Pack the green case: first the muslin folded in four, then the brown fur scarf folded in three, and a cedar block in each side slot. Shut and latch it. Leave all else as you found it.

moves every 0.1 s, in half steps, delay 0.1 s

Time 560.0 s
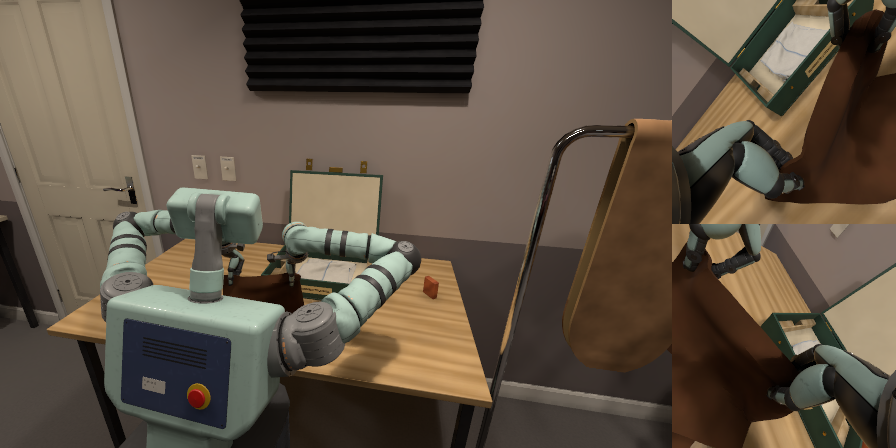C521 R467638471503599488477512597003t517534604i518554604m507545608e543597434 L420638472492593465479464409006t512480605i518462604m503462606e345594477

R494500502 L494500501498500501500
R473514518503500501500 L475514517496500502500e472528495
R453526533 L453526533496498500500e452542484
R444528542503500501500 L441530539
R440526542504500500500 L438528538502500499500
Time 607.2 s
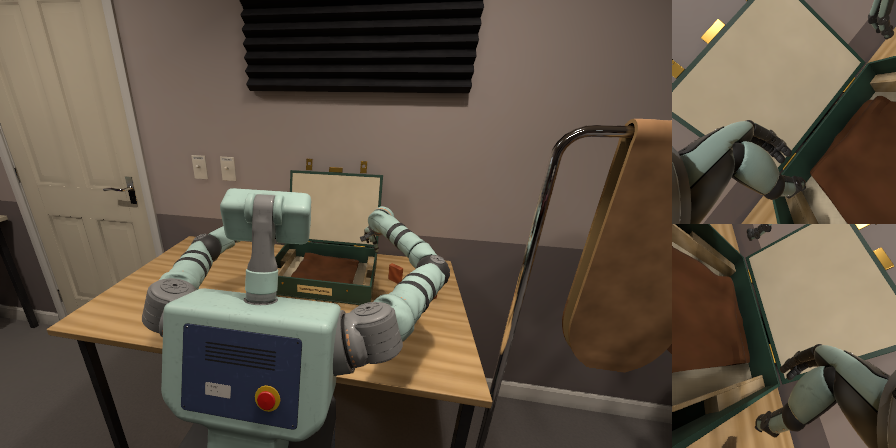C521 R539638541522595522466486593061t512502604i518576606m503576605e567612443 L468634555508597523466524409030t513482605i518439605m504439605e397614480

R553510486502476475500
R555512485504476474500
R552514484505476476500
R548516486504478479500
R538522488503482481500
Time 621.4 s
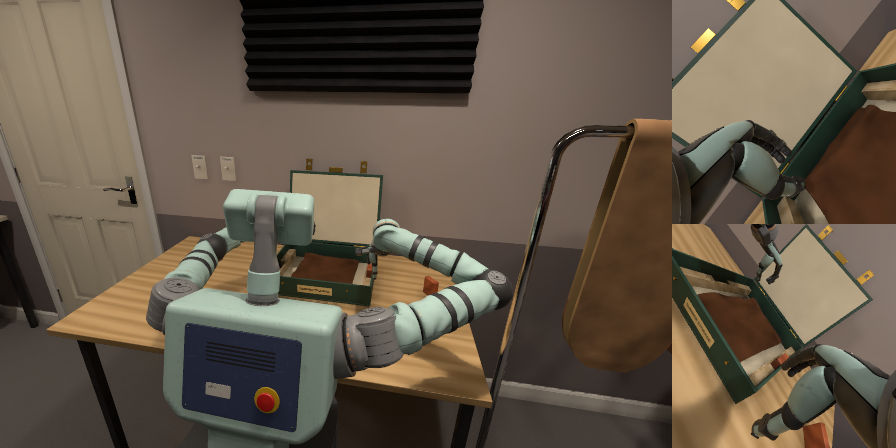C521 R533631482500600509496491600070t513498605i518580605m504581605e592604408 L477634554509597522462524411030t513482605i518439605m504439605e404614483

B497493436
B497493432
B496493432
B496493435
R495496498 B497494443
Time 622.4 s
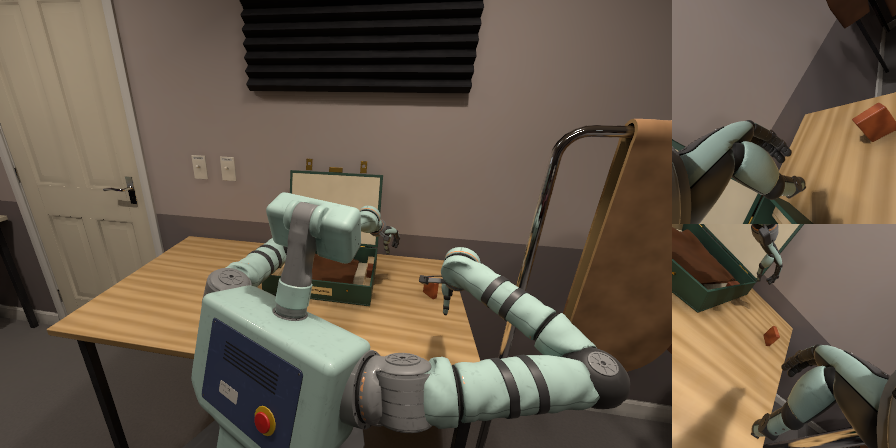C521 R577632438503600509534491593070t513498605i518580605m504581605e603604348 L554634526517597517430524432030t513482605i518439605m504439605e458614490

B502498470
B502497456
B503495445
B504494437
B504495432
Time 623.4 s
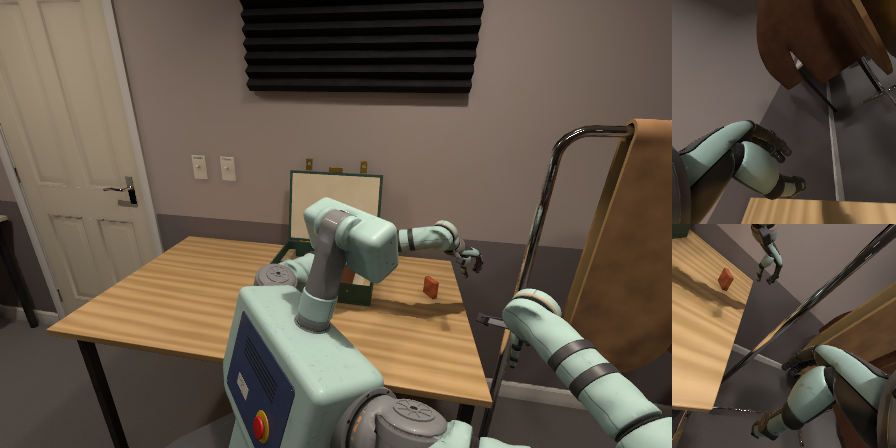C521 R603631389506600507567491574070t513498605i518580605m504581605e593604296 L614634479522597509410524463030t513482605i518439605m504439605e512614481

B501499483
hold
hold
hold
hold
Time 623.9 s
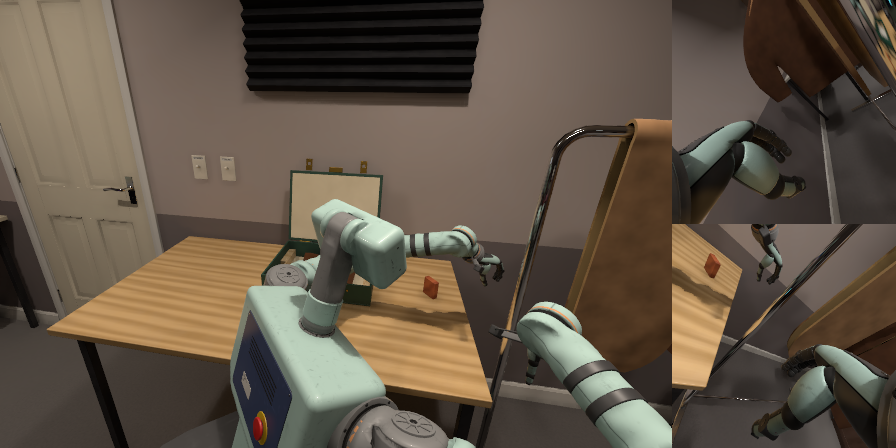C521 R606631380507600506571491570070t513498605i518580605m504581605e590604288 L622634470523597508408524469030t513482605i518439605m504439605e520614478

hold
L493498505503504501500t500504499i500496500m500496500
L488500512507510501500t500502499i500498500m500498500
L482502519510518502500t500507500i500493500m500494500
L478502525512524503500t500503500i500498500m500498500
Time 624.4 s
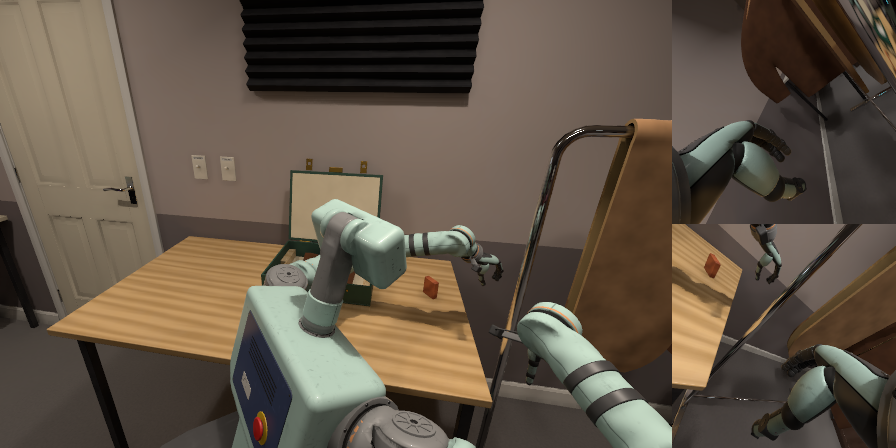C521 R606631380506600506571491570070t513498605i518580605m504581605e590604288 L622634471522597510407524473034t513484604i518437605m504437605e519614479

L475504528517528504500t500507500i500493500m500493500
L473504529517530504500t500502500i500498500m500498500
L472504532518530505500t500507500i500494500m500494500
L472504532518532505500t500502500i500498500m500499500
L474506531516532506500t500507500i500494500m500494500
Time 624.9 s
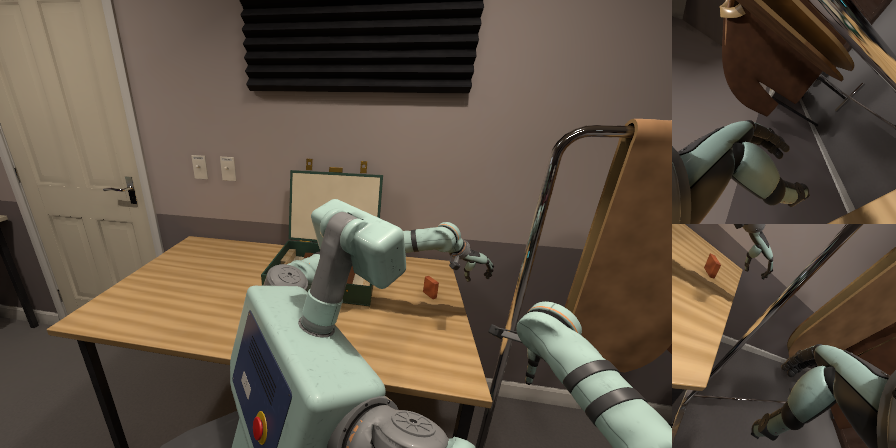C521 R606631380507600506571491570070t513498605i518580605m504581605e590604288 L615636479522596519403522502047t513490605i518431605m504431605e512616485

L474506531518530505500t500502500i500498500m500498500
L474506531517530504500t500507500i500494500m500493500
L472504530517530504500t500510500i500490500m500490500
L472506530517530504500
L472506532517530499500
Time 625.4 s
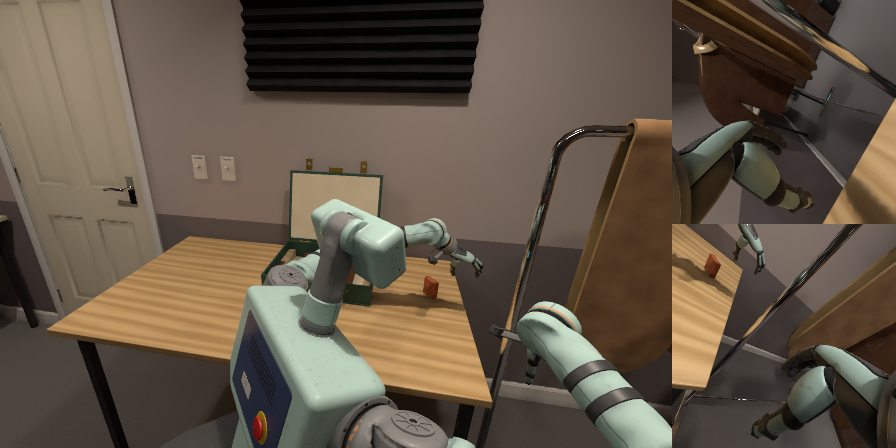C521 R606631380507600506571491570070t513498605i518580605m504581605e590604288 L608638488525593527407515534065t512500605i518422606m503422606e505618489

L471506532517530495500
L471506532517530493500m500499500
L471506532517530493500
L471506532517530493500
L471506532518528490500
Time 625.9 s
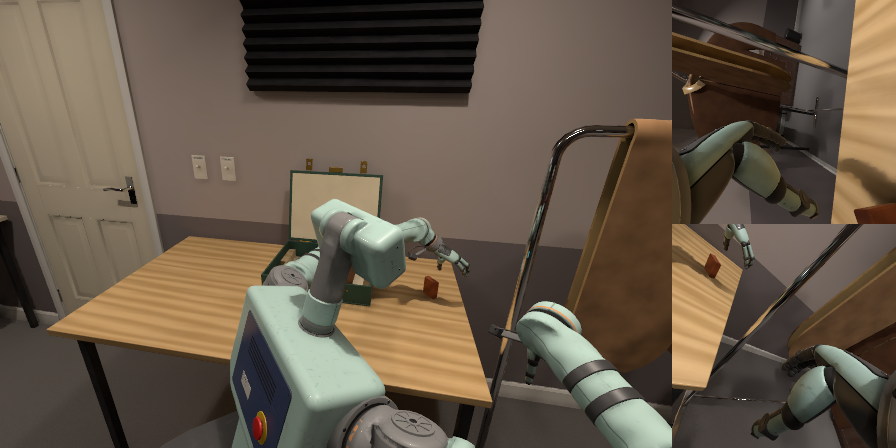C521 R606631380507600506571491570070t513498605i518580605m504581605e590604288 L601640497538587533422511561076t512505605i518417605m503417605e497622493

L471508532518530490500
L471508534516530491500
L471508534516530491500
L473510529517528493500
L477516527515524494500
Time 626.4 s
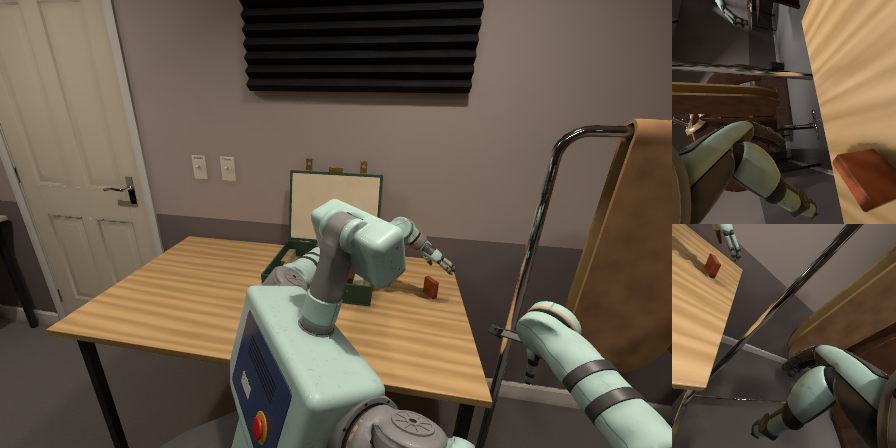C521 R606631380507600506571491570070t513498605i518580605m504581605e590604288 L594643507555577533443505582076t512505605i518417605m503416605e490627495

L482526519511518495500
L488532512506510498500
L493526505502504499500
L497518499
L498508496
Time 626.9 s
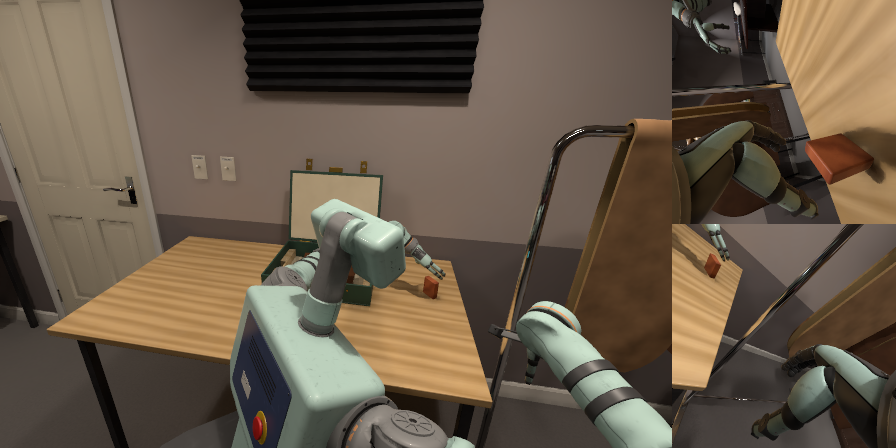C521 R606631381507600506571491570070t513498605i518580605m504581605e590604288 L590650512562572530456500590076t512505605i518417605m503416605e488632495

hold
hold
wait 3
L500496496
hold
hold
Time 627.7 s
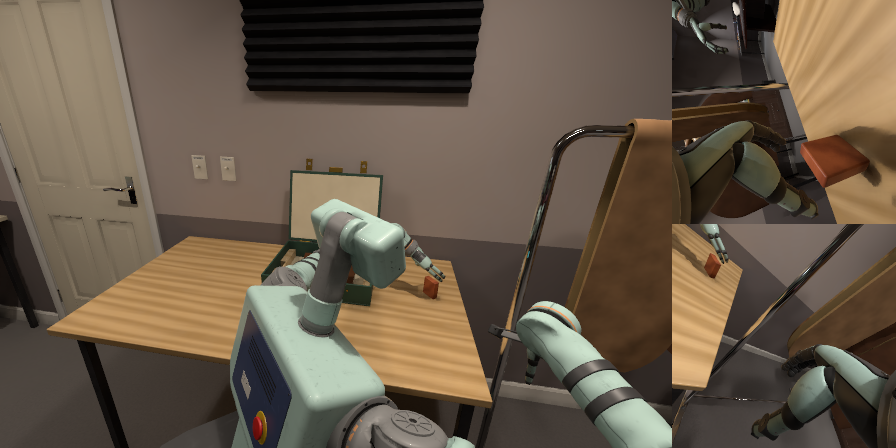C521 R606631381507600506571491570070t513498605i518580605m504581605e590604288 L591652512562572531456500590076t512505605i518417605m503416605e488632495

hold
L497502499
L495510498
L495520498
L495526498502498499500e497512499
L497528497e497512497
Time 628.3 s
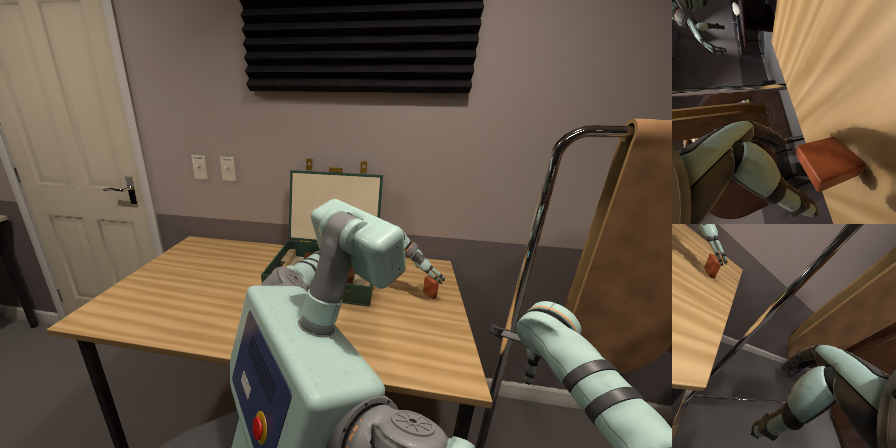C521 R606631380507600506571491570070t513498605i518580605m504581605e590604288 L590655511562572530456500590076t512505605i518417605m503416605e488634494

L497528497
L497520497
L497510499
hold
hold
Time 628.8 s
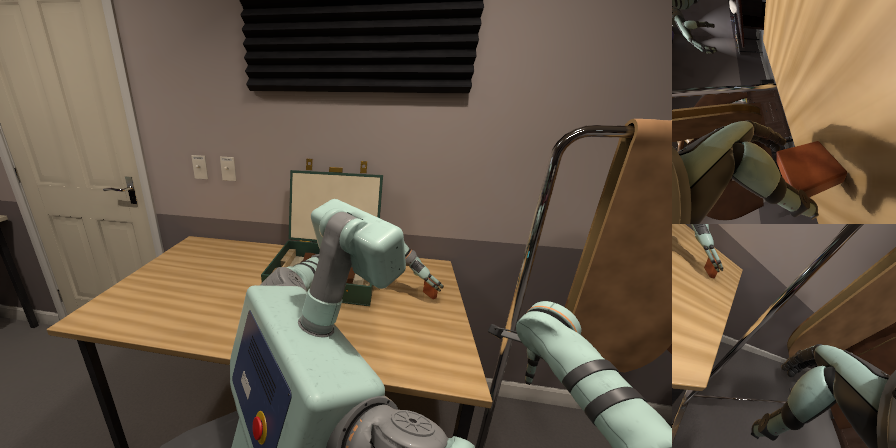C521 R606631381507600506571491570070t513498605i518580605m504581605e590604288 L590662511562572532455500589076t512505605i518417605m503416605e487637494

hold
Lt500495500i500506500m500505500
Lt500489500i500511500m500511500
Lt500489500i500511500m500512500
Lt500490500i500511500m500512500
Lt500495500i500500499m500505500
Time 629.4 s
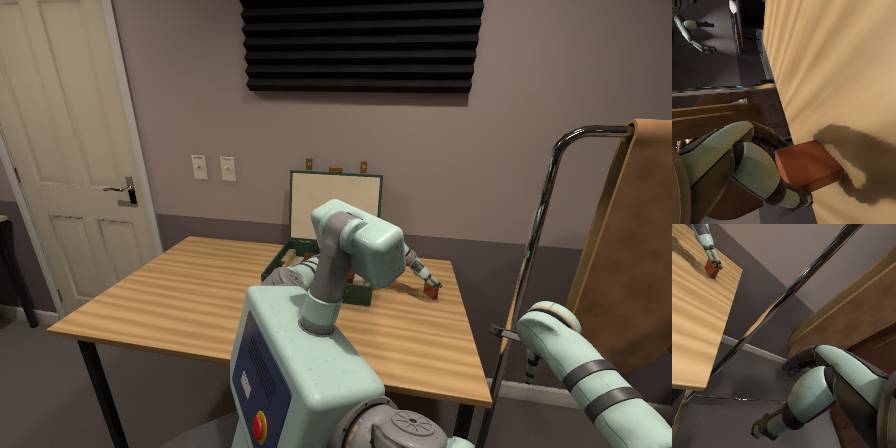C521 R606631381507600506571491570070t513498605i518580605m504581605e590604288 L590662511562572532455500589056t513495605i518427605m503427606e487637494

Lt500497500i500501500m500500499
Lt500491500i500504500m500501499
Lt500486499i500509500m500504499
L499492498
L499482498t501486499i499510500m500506500
L497464499
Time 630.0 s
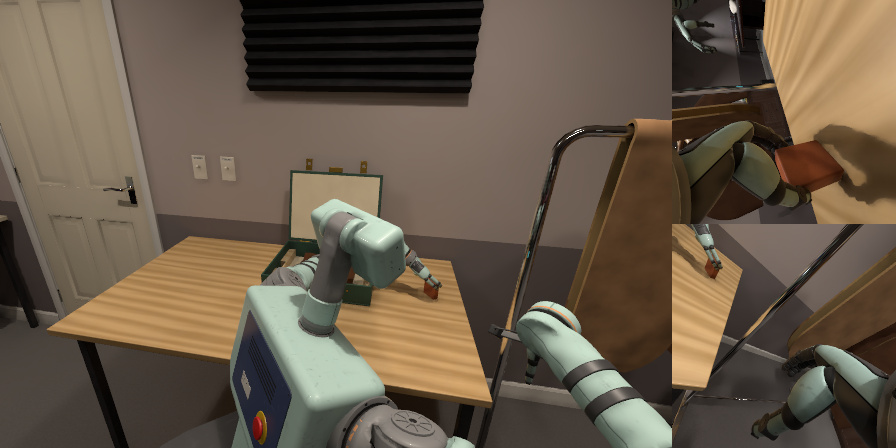C521 R606631381507600506571491570070t513498605i518580605m504581605e590604288 L590661511562572532455500589054t513494605i518428605m503427605e487637494

L497446497t501486499
L497430497m500506499
L495418498500498500500
L487420501500494500500
L474434505500488500500
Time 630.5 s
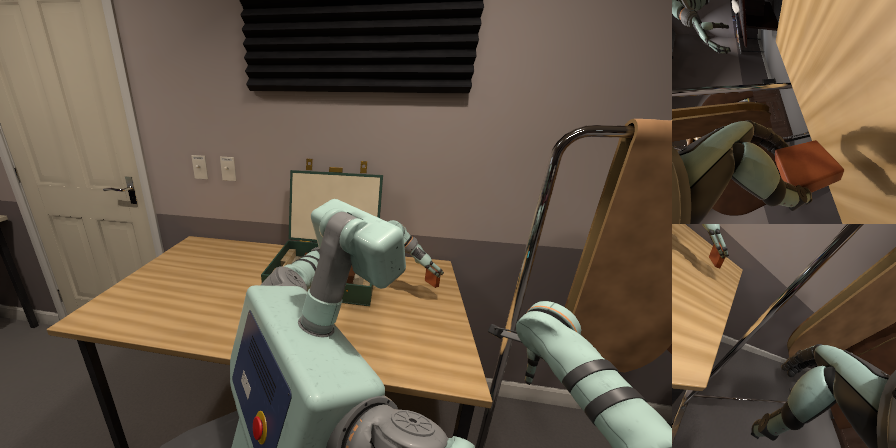C521 R606631381507600506571491570070t513498605i518580605m504581605e590604288 L590646511562572532454500589053t513494605i517428606m503428605e487629496

L456456508499478498500
L438480514499470498500
L431494517500466500500e419474514
L428498516498466501500
L428498516498466501500
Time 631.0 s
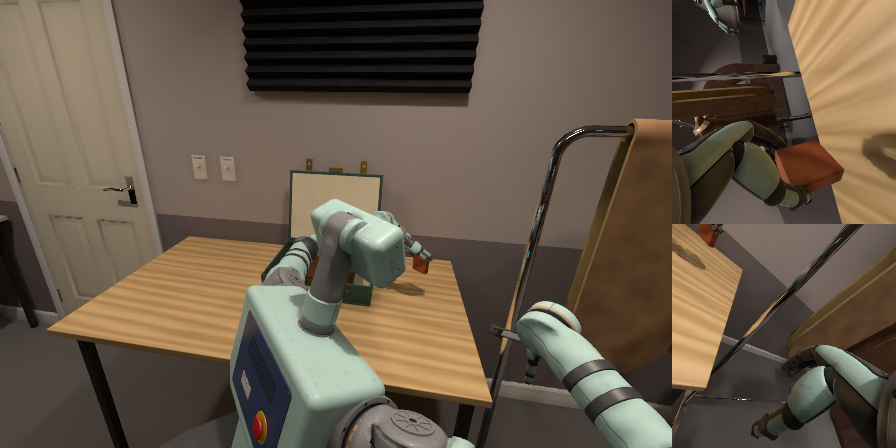C521 R606631381507600506571491570070t513498605i518580605m504581605e590604288 L577637515553572546435500576053t513494605i517429606m503428605e471622500

L430498515500464500500
L430498515500464500500
L428500516500464500500
L428498516501464502500t499485499i500509499
L428498516499464503500
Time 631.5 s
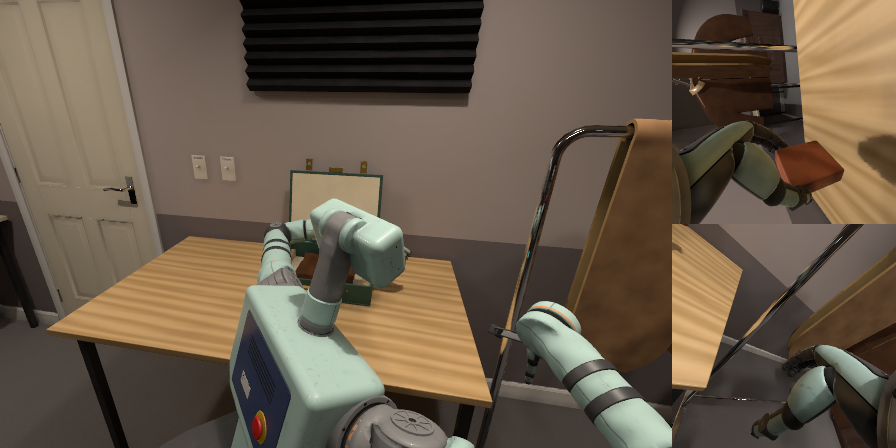C521 R606631381506600506571491570070t513498605i518580605m504581605e590604288 L556637520535571561413500549053t513494605i517429606m503428605e449608498

L429498518498464501500
L431498517500466500500
L430498515500464500500
L428498516498464501500
L429498518498464501500
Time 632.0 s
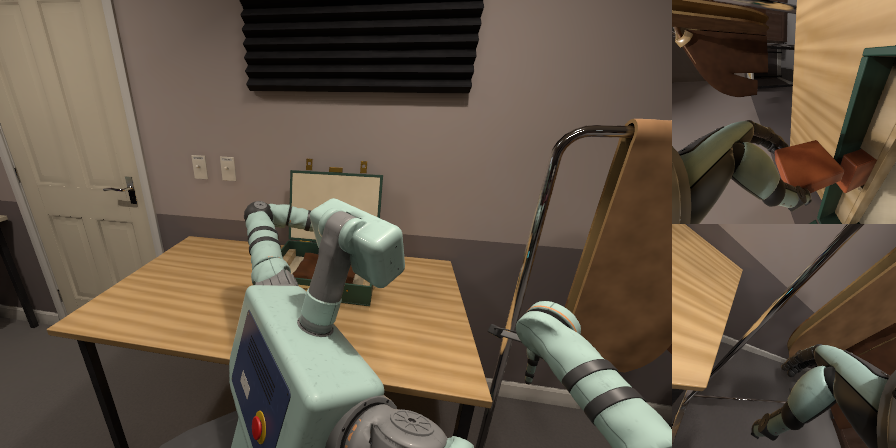C521 R606631381507600506571491570070t513498605i518580605m504581605e590604288 L537638525512572569402500517053t512494605i517429605m503428605e438586488

L429498518500462500500
L429498518500462500500
L429498518500464500500
L429498518501464502500
L430498520501462502500
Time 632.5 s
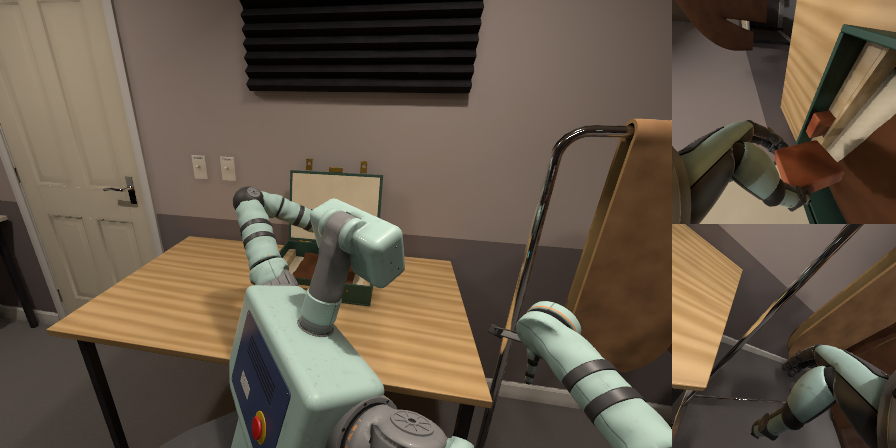C521 R606631381507600506571491570070t513498605i518580605m504581605e590604288 L516638530489572569401501483053t512494605i517429605m503428605e434573478

L430500520498462501500
L428500520498462501500
L427498519501462502500
L429498518501464502500e498494490
L430498520501464502500t501485499
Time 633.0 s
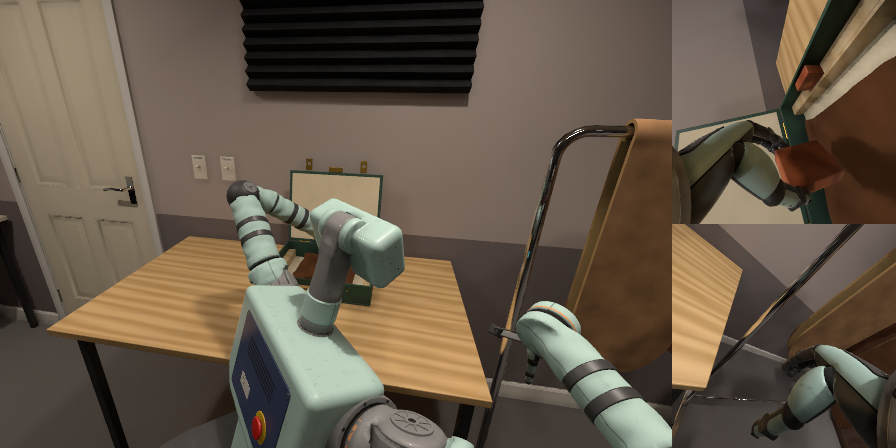C521 R606631381507600506571491570070t513498605i518580605m504581605e590604288 L496639536465572560413500450053t512494605i517429605m503428605e433567472

L429498522500462500500
L428498520500462500500e493506503
L428500520499464503500e490510507
L428500520499464503500
L429500522500462500500
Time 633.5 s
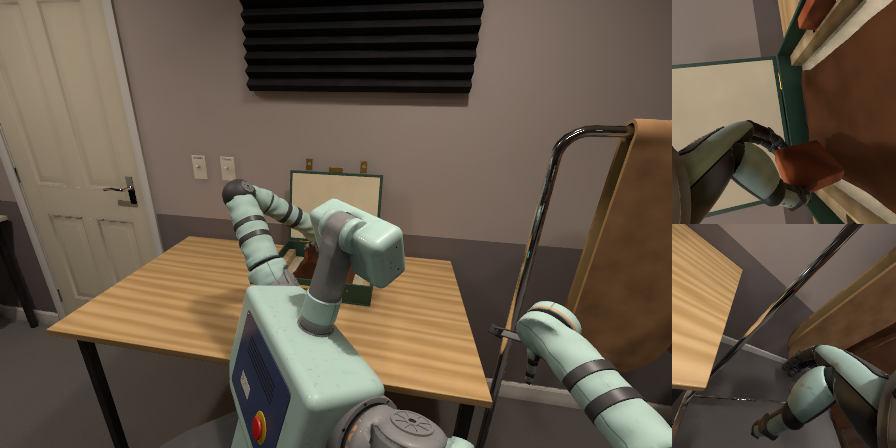C521 R606631381507600506571491570070t513498605i518580605m504581605e590604288 L476639541447572545435500424053t512494605i517429605m503428605e431566469

L431498521500462500500
L430498520500464500500
L430500520498464501500
L434500518499466503500
L445500515501472502500
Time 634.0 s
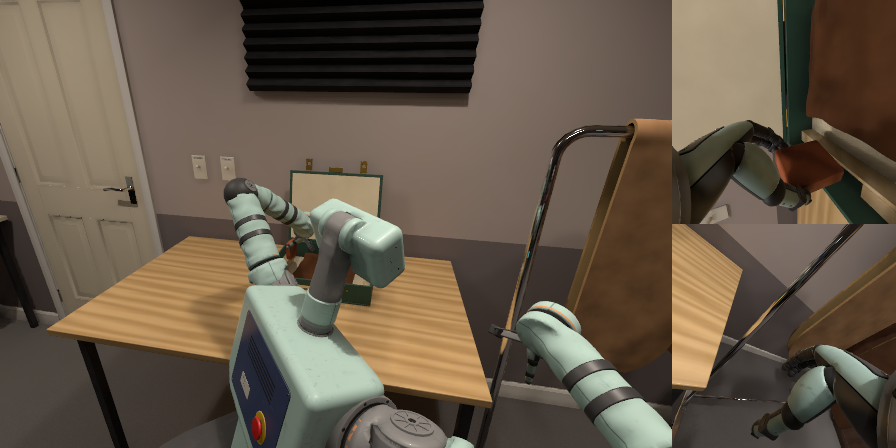C521 R606631381507600506571491570070t513498605i518580605m504581605e590604288 L456639546435572524466500406053t512494605i517429605m503428605e432565469

L463498510500482500500
L480496504500490500500
L491496500
hold
L499496498
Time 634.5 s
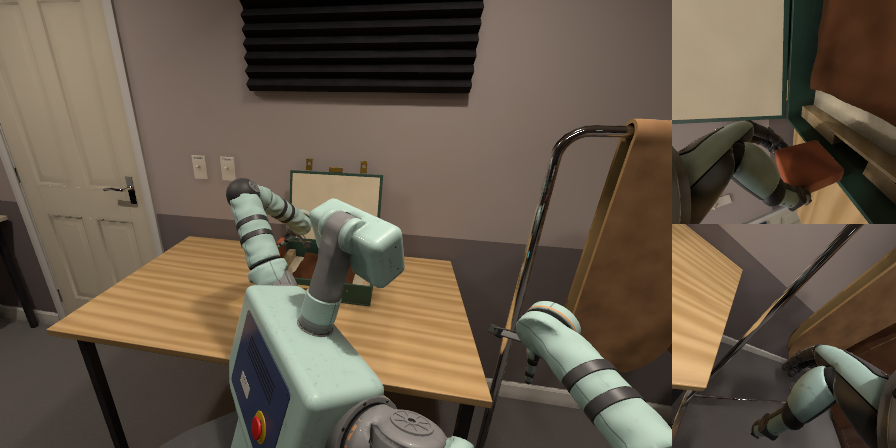C521 R606631381507600506571491570070t513498605i518580605m504581605e590604288 L447640549432572513481500402053t512494605i517429605m503428605e433566471

hold
hold
L497506499503500503500
L498516501508500503500
L496524502512500503500
L494528501515498504500
